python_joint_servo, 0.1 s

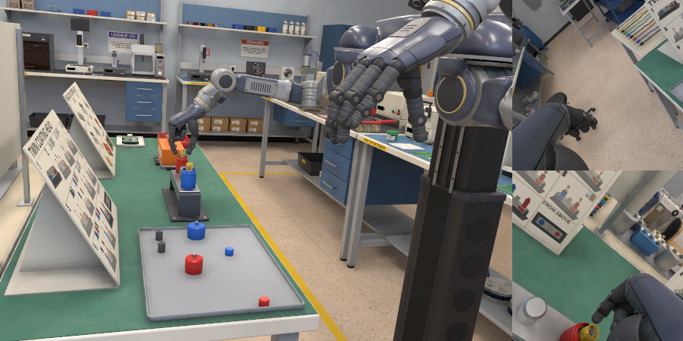R joints 89 73 -84 91 73 -59 0, 478 -463 1004, 0 0 -100, 100 0 0, 13, tips 16 27 125, 15 66 126, 7 44 67, -10 41 60, -21 41 54. L joints 94 89 -46 112 94 -96 18, 361 380 1226, 0 0 -100, -100 0 0, 96, tips 15 12 123, 21 -106 124, 4 -106 125, -13 -107 122, -28 -104 102. Torso joints 644. Base. Camera 664 867 1314, -29 -92 -26, -96 28 8
right.servo_j([1.552, 1.272, -1.464, 1.585, 1.268, -1.029, 0.002])
right.gripper.move(0.013)
right.move_thumb(0.016, 0.027, 0.125)
right.move_index(0.015, 0.066, 0.126)
right.move_middle(0.007, 0.044, 0.067)
right.move_ring(-0.010, 0.041, 0.060)
right.move_little(-0.021, 0.041, 0.054)
left.servo_j([1.643, 1.545, -0.800, 1.959, 1.642, -1.681, 0.315])
left.gripper.move(0.096)
left.move_thumb(0.015, 0.012, 0.123)
left.move_index(0.021, -0.106, 0.124)
left.move_middle(0.004, -0.106, 0.125)
left.move_ring(-0.013, -0.107, 0.122)
left.move_little(-0.028, -0.104, 0.102)
torso.move(0.644)
base.move(0.000, 0.000, 0.000)

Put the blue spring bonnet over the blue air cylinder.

right.gripper.move(0.012)
right.move_thumb(0.016, 0.028, 0.124)
right.move_index(0.016, 0.066, 0.125)
right.move_middle(0.006, 0.044, 0.073)
right.move_ring(-0.010, 0.041, 0.064)
right.move_little(-0.021, 0.040, 0.056)
